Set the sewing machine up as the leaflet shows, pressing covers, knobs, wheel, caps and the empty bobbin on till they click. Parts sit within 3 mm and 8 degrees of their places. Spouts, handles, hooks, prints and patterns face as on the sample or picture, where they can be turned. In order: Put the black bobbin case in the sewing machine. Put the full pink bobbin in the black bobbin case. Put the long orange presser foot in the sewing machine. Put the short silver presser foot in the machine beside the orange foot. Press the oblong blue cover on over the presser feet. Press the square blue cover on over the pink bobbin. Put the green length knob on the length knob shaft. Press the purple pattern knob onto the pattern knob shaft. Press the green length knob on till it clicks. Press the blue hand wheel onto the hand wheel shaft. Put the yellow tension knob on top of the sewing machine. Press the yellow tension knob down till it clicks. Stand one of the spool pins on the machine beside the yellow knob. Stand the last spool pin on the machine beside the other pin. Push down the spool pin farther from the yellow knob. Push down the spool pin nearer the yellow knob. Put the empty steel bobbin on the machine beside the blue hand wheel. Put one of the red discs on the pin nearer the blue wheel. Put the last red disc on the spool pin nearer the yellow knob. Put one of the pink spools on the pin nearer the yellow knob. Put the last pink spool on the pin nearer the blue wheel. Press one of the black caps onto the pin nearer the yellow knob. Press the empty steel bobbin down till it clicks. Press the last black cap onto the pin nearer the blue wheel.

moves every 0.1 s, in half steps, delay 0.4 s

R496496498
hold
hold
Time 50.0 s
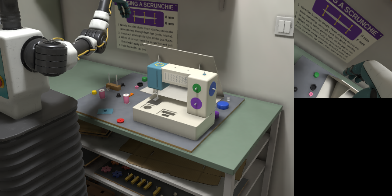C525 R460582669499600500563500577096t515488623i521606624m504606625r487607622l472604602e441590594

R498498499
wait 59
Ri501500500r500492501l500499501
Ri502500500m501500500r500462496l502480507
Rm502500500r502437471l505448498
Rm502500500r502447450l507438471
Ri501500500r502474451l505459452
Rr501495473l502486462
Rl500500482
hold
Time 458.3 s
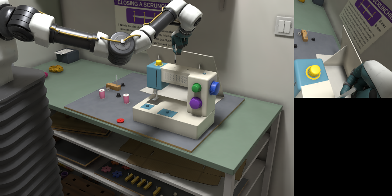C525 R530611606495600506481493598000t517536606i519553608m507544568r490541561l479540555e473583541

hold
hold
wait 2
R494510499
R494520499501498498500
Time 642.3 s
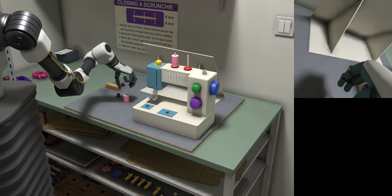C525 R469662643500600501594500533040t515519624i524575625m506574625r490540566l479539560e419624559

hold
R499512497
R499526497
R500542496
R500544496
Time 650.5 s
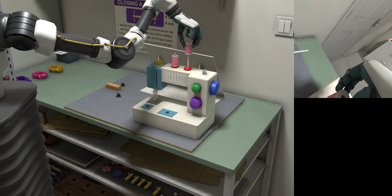C525 R542597596501600499600499491021t515527624i524563625m506564625r490543556l478542551e471588544

hold
hold
hold
hold
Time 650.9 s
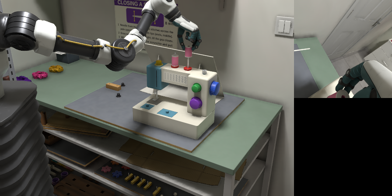C525 R542600596502600499600498491021t515527624i524563625m506564625r490543556l478542551e471589542

hold
hold
hold
R496498498
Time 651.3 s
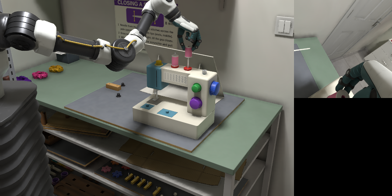C525 R542600596502600499600498491021t515527624i524563625m506564625r490543556l478542551e471589542

R498514499
R498534499
R498550499
R497552496
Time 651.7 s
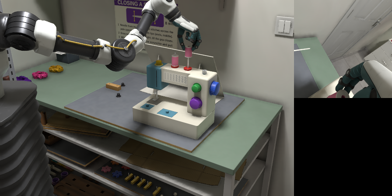C525 R542600596502600499600498491021t515527624i524563625m506564625r490543556l478542551e471589542

R496542498
R496530498t500510498i499495499m500494498
R496514498t500503499i500498499m500498499
Rt500499500i500501500m500501500
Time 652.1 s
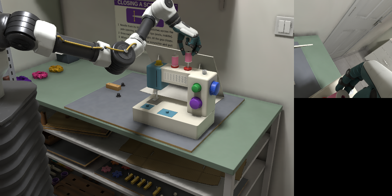C525 R542607596502600499600498491021t515527624i524563625m506564625r490543556l478542551e471591540

Rt500497500i500503500m500503500
Rt500496500i500505500m500505500
Rt500493500i500510500m500508500r500498504l500498504
Rt500496500i500508500m500506500l500499503
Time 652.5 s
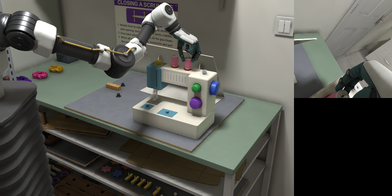C525 R542613596502600499600498491023t515526624i524563625m506565625r490543556l478542551e471594537

Rr500498507l501498506
Rr500500504
Rr500500504l500500503
Rr500500502l500500502
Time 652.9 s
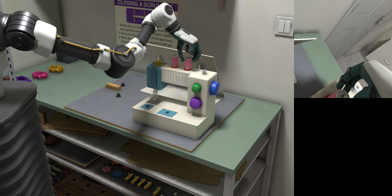C525 R542613596502600499600498491035t515521624i524571625m506572625r490542558l478540553e471594537

Rr500500502l500500502
hold
Rr500499501
Rr500499501
hold
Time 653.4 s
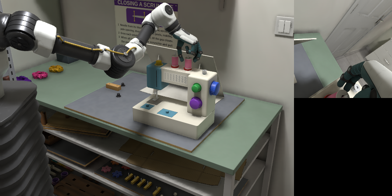C525 R542613596502600499600498491038t515520624i524574625m506573625r490541564l478540558e471594537

hold
hold
hold
hold
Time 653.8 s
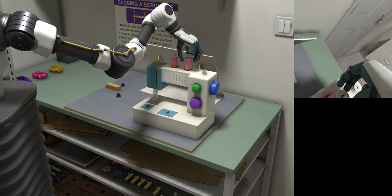C525 R542613596502600499600498491038t515520624i524574625m506573625r490540565l478539559e471594537

hold
hold
hold
hold
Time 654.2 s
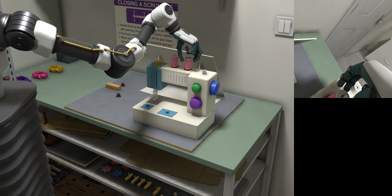C525 R542613596502600499600498491038t515520624i524574625m506573625r490540566l478539559e471594537

hold
hold
hold
hold
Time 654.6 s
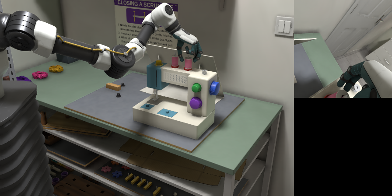C525 R542613596502600499600498491038t515520624i524574625m506573625r490540566l478539559e471594537

hold
hold
hold
hold
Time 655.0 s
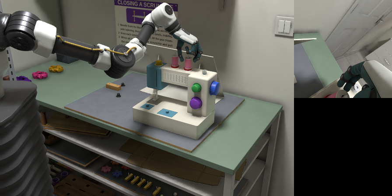C525 R542613596502600499600498491038t515520624i524574625m506573625r490540566l478539559e471594537

hold
hold
hold
hold
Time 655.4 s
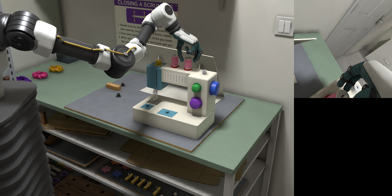C525 R542613596502600499600498491038t515520624i524574625m506573625r490540566l478539559e471594537

hold
hold
hold
hold
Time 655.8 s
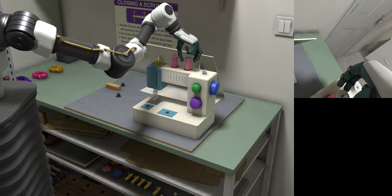C525 R542613596502600499600498491038t515520624i524574625m506573625r490540566l478539559e471594537

hold
hold
R498478499
R497458501t500505500i499495500m500495500
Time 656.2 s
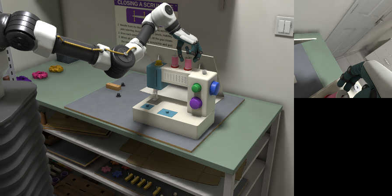C525 R542613596502600499600498491038t515520624i524574625m506573625r490540566l478539559e471594537

R492442507501498498500
R485442517503494495500i500495500m500495500
R471448544508486493500i500499500m500499500
R457456568511478490500t501508498i500496499m500496499r500500499l501500499
R440476587511472490500t500502500i500499500m500499500r500500501l501500500
R430494593511470492500t501508498i499495499m500495499r500500498l500500499
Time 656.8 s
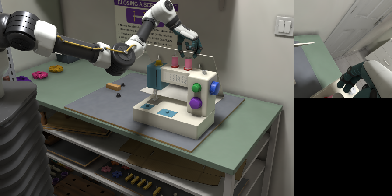C525 R542607596502600499600498491031t515523624i524570625m506570625r490540566l478539559e471592540

R422518592507470494500t500500501i500500501m500499500r500500501l500500501
R421534584504470497500t500497501i500501501m500502501
R421550575502472501500m500503501
R422558567499474502500i500501500
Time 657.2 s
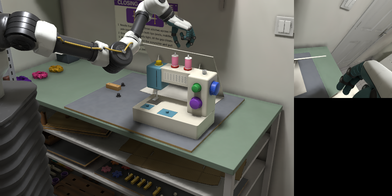C525 R536599608508600505600492503022t516529623i524566625m506566625r490540565l479539559e467593546

R423566561498474504500
R421572556496476503500
R419576550496476505500
R419578546496478505500
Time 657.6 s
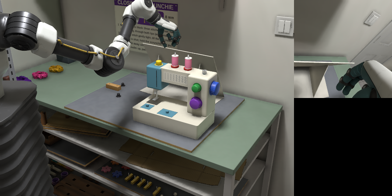C525 R521605625508599510597490522024t515527624i523567626m506567625r490540566l479539560e459600553

R421578541496478505500
R419582537496478505500
R418582530494478504500
R417582527494478504500
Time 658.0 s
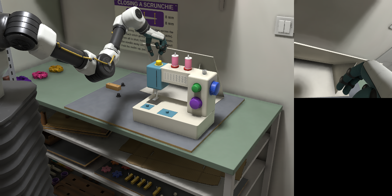C525 R507619636504600509592493537026t515526624i523567626m506567625r490540566l479539560e449608557

R416580525494478504500
R415582522496478505500
R413580521496478503500
R412580518497476501500
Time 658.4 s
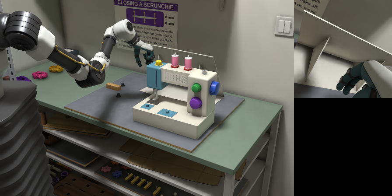C525 R492635644501600505586497551026t515526624i523567626m506567625r490540566l479539560e439614559

R412574518498476499500
R415568517499476497500
R429552515499478497500
R445536514502482496500
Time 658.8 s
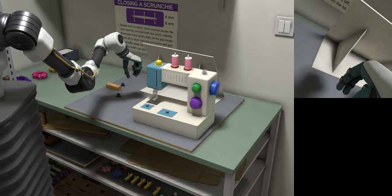C525 R476652648498600501578501563026t515526624i523567626m506567625r490540566l479539560e429620559

R470516508
R486506502
hold
R499496497500500500500
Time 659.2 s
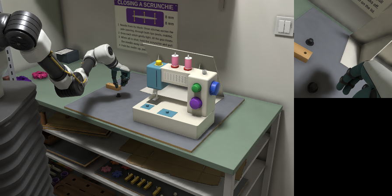C525 R460665652499600500567501574026t515526624i523567626m506567625r490540566l479539560e419624558

hold
hold
hold
B503500500
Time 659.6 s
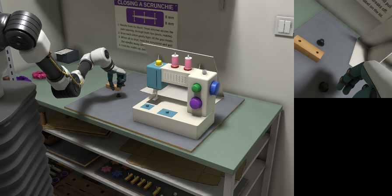C525 R457668653500600500564500577026t515526624i523567626m506567625r490540566l479539560e416625558

B509501500
B518502499
B528504499
B535505499
B541505499
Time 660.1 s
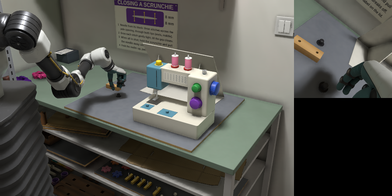C525 R457667654500600501564500577026t515526624i523567626m506567625r490540566l479539560e416625559

B544505498
B548506498
B547506498
B546505498
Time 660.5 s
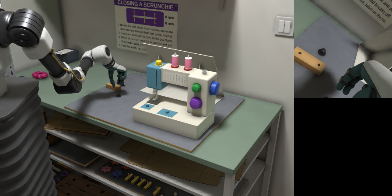C525 R457668665500600500564500577026t515526624i523567626m506567625r490540566l479539560e416625568

B541505498
B536505499
B530504499
B522502499
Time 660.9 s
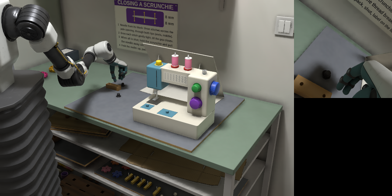C525 R457668687500600500565500576026t515526624i523567626m506567625r490540566l479539560e416625591

B512501499
hold
hold
hold
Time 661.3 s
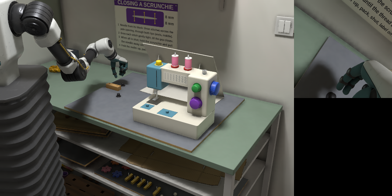C525 R457668698500600500565500576026t515526624i523567626m506567625r490540566l479539560e415625602

hold
hold
hold
hold
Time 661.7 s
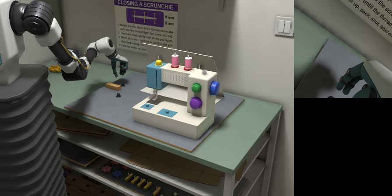C525 R457667699500600500565500576026t515526624i523567626m506567625r490540566l479539560e416626604

hold
hold
hold
R498496499
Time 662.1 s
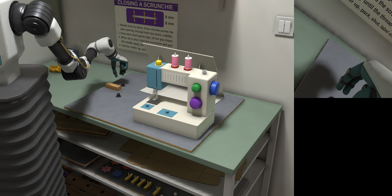C525 R457668700500600500565500576026t515526624i523567626m506567625r490540566l479539560e415625605

hold
hold
hold
R498496495
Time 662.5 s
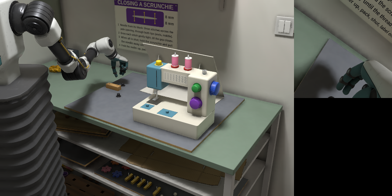C525 R457668700500600500565500576026t515526624i523567626m506567625r490540566l479539560e415625605

R499498493
R499498493
hold
hold
hold
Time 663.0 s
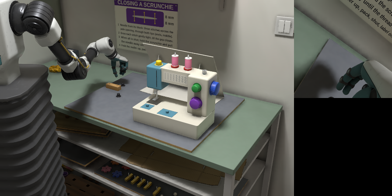C525 R457668700500600500565500576026t515526624i523567626m506567625r490540566l479539560e415625605

hold
hold
hold
hold
hold
